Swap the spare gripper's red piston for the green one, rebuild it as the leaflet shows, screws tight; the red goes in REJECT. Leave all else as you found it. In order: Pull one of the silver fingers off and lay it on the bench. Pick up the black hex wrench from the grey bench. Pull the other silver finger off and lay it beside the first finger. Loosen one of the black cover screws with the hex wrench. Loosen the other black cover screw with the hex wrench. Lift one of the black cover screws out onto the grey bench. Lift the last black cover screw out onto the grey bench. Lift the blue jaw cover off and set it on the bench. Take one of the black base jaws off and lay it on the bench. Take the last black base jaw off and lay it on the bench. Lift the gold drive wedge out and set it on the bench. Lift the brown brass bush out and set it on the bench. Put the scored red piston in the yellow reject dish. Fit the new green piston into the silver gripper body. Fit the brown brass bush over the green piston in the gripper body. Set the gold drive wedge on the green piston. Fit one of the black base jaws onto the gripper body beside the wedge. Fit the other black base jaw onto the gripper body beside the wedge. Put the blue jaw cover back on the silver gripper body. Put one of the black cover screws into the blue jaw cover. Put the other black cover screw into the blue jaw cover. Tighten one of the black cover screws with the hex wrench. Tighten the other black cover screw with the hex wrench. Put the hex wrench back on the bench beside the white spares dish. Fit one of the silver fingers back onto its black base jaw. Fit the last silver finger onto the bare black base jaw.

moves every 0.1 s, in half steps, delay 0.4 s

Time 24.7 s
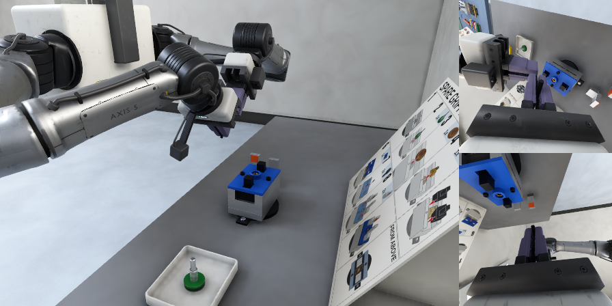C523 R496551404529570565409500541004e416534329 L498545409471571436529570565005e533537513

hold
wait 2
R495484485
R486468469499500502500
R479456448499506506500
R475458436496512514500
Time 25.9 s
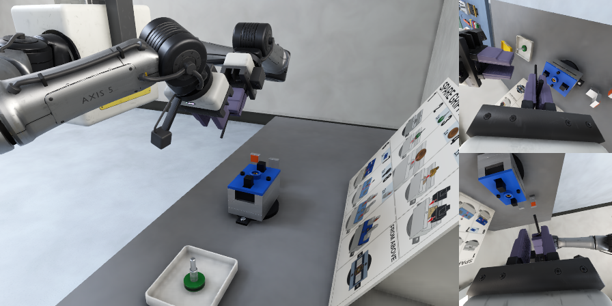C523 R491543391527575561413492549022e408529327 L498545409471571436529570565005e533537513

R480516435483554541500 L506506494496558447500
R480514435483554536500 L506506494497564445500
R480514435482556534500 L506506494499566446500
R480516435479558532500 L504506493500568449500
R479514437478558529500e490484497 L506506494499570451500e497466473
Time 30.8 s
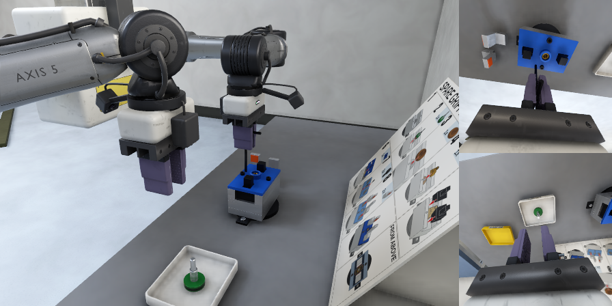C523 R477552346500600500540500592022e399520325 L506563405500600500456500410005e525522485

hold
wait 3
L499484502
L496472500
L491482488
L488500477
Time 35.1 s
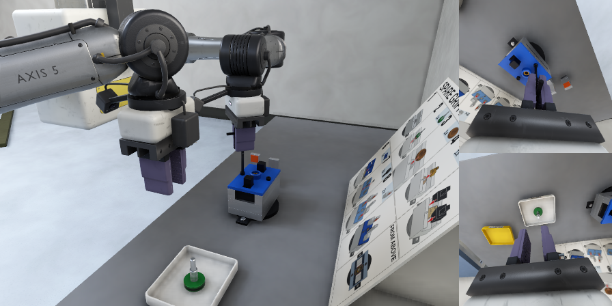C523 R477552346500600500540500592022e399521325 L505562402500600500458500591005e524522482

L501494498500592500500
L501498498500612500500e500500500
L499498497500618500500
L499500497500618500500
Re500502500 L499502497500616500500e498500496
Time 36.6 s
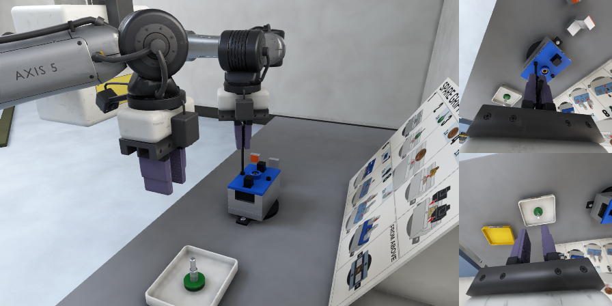C523 R477552346500600500540500592022e399519325 L504561401500600500600500494005e523521481

L499500502500616500500
L498506503500616500500
L498500503500618500500
Re500502500 L501500503500610500500e501496503
L502506501500572500500
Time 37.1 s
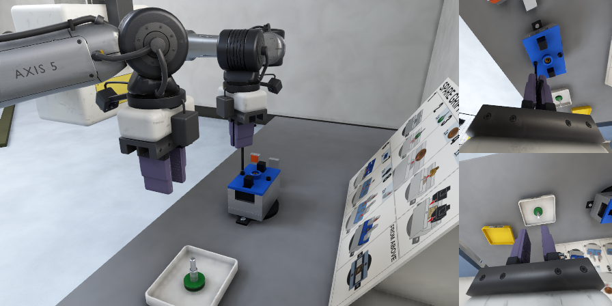C523 R477552346500600500540500592022e399519325 L504561402500600500536500407005e523522481

L502512501500530500500
L500510500500494500500
L498506499500478500500
L498504499500480500500
hold
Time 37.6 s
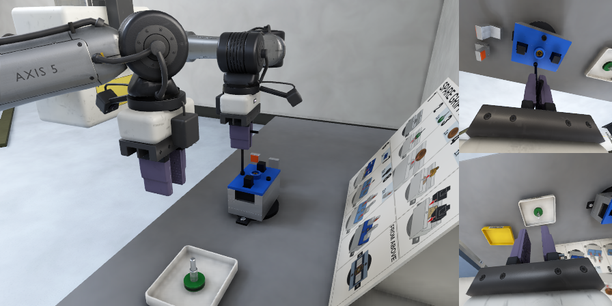C523 R477552346500600500540500592022e399520325 L504562402500600500463500407005e524522481

hold
L498504499500454500500
L499504497500408500500
L499504497500386500500e499500497
L499504497500382500500
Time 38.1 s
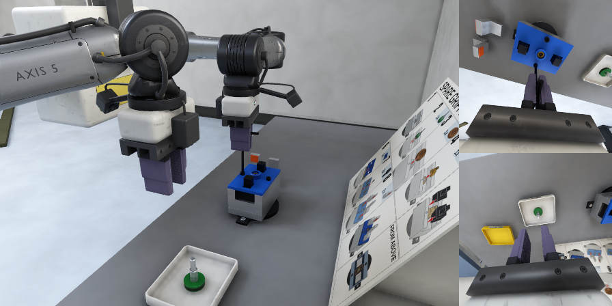C523 R477552346500600500540500592022e399520325 L504562402500600500473500404005e524522481

L501504498500382500500
L501504498500384500500e501502498
L501504498500382500500
L501504498500382500500
L502504501500382500500e502500501
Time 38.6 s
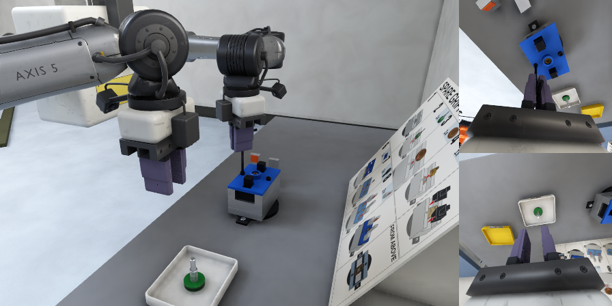C523 R477552346500600500540500592022e399519325 L504562402500600500561500420005e523523481

L502504501500382500500
L502504501500382500500
L502504501500384500500
L502504501500384500500e502500501
L501504503500382500500
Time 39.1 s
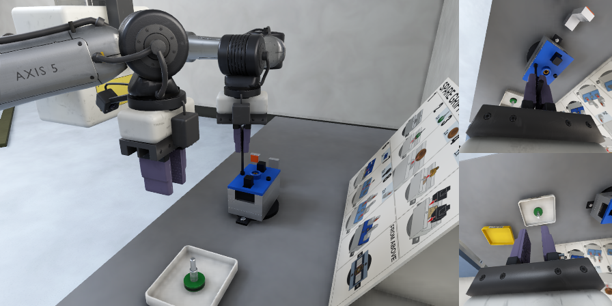C523 R477552346500600500540500592022e399520325 L505562401500600500600500501005e523523481

L501504503500382500500
L501504503500382500500e503502502
L499504502500384500500
L498504503500384500500
L498504503498384499500e504502505
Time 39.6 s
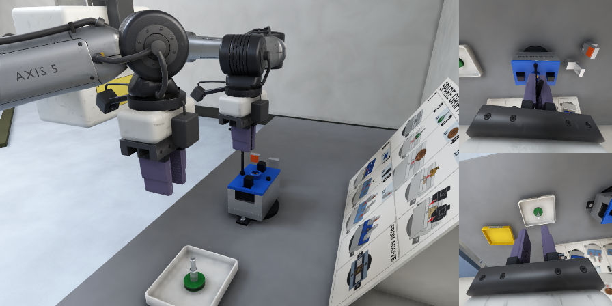C523 R477552346500600500540500592022e399520325 L505562402500600500541500591005e523523481

L498502503500390500500
L499496502500434500500
L498488499500488500500
L500488500500548500500
L501494498500592500500
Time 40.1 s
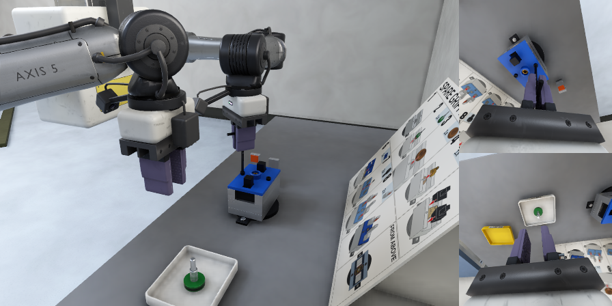C523 R477552346500600500540500592022e399520325 L505562402500600500444500583005e524523482

L501500498500612500500e500498500
L499500497500616500500
L499500497500616500500
L499500497500618500500
Re500502500 L499500497500618500500e498494496
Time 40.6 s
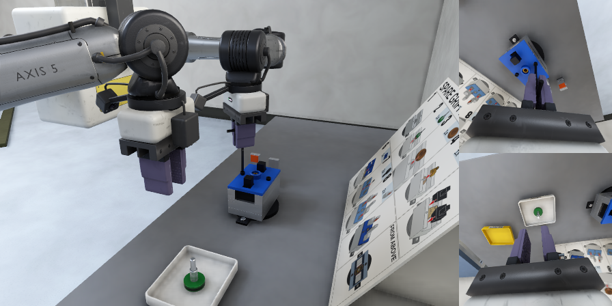C523 R477552346500600500540500592022e399520325 L505561402500600500485500599005e524522481

L499500497500618500500
L498500499500616500500
L498500499500616500500
L497502498501616498500
L497500501501618498500e499496497
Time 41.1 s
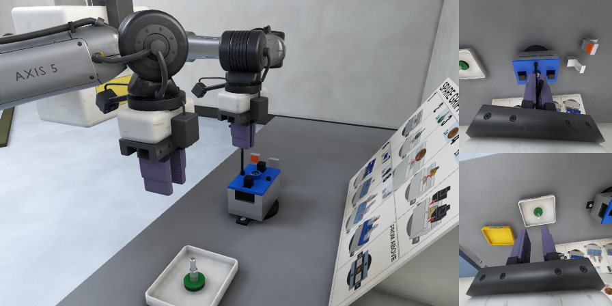C523 R476552346500600500540500592022e399520325 L505561402500600500578500562005e523522481

Re498506499 L497500501500618500500
L499500502500616500500
L499502502500616500500e500498500
L499498502500616500500
L499500502500618500500
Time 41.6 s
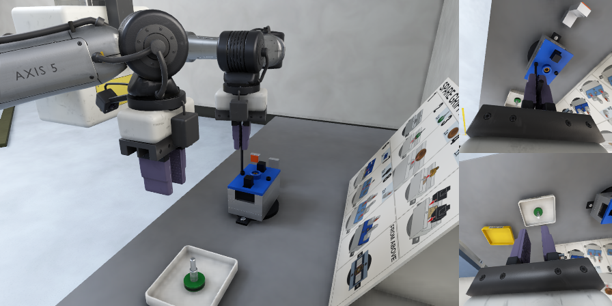C523 R477552346500600500540500592022e399519325 L504561401500600500593500464005e523522481

L499500502500618500500
L499500502500616500500e500496500
L501500503500610500500
L501506503500574500500
L499514502
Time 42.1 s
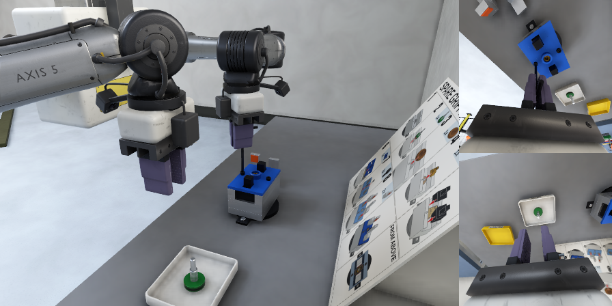C523 R477552346500600500540500592022e399520325 L504561402500600500525500403005e523522481

L498512499500494500500
L498506499500478500500
L500504500500480500500
hold
hold
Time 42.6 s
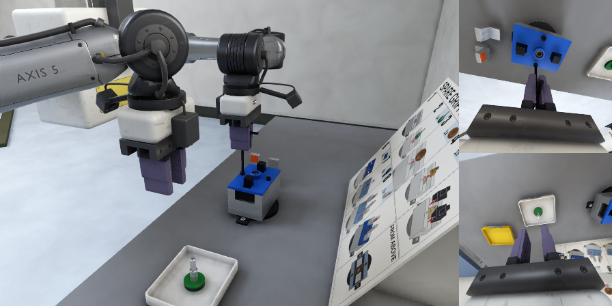C523 R477552346500600500540500592022e399521325 L504562402500600500463500407005e524523481

L498504499500454500500
L499504497500408500500e499498497
L499504497500384500500
L499504497500382500500
L501504498500382500500
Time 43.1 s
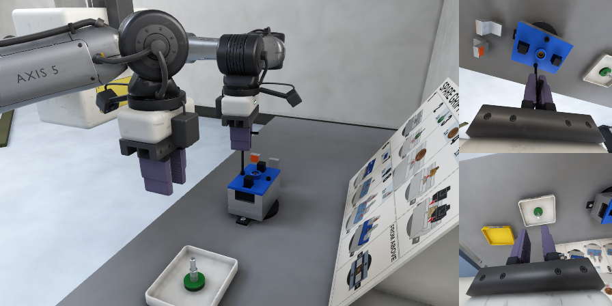C523 R477552346500600500540500592022e399521325 L504562402500600500483500401005e524523481

L501504498500382500500e500502500
L501504498500384500500
L501504498500384500500
L502504501500382500500e502500501
L502504501499382502500
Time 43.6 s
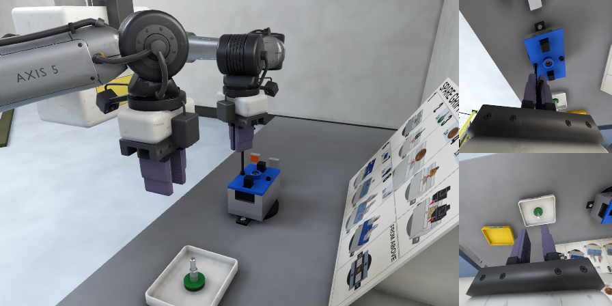C523 R477552346500600500540500592022e399520325 L504562402500600500576500435005e523523481

L502504501499382502500
L502504501500382500500
L502504501500382500500e502498501
L501504503500384500500
L501504503500382500500
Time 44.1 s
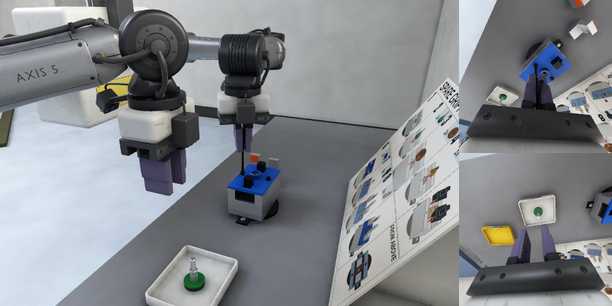C523 R477552346500600500540500592022e399520325 L505562401500600500595500531005e523524481

L499504502500382500500
L499504502500382500500
L499504502500384500500e502500504
L498504503500384500500
L498502503500392500500
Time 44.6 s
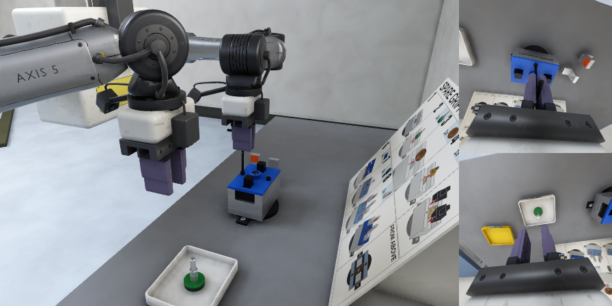C523 R477552346500600500540500592022e399521325 L505562402500600500521500598005e523524481

L497496501500432500500
L497488501500488500500
L498488499500548500500
L501492498499592502500
L502500497500612500500e500496500
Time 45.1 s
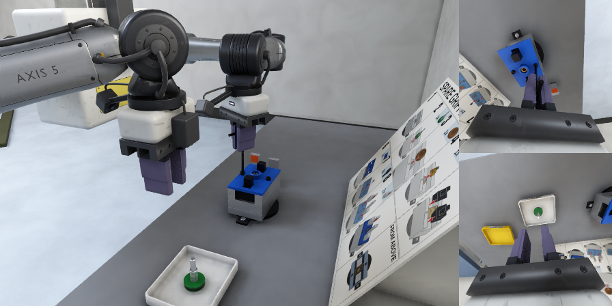C523 R477552346500600500540500592022e399521325 L505562402500600500439500579005e524524481

L501500498500616500500
L499500497500616500500
L499500497500618500500
L498500499500618500500e500496496
L498500499500618500500
